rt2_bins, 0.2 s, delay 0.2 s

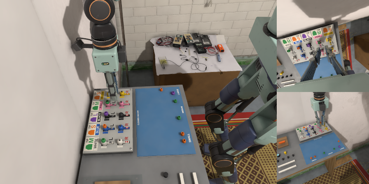R 567 187 66, 1 0 -100, 16 -99 1, 20. Base. Camera 416 611 514, 11 -69 -72, -99 -13 -4

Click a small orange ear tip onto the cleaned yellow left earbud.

0 87 105 125 128 128 128 217 128 128 128
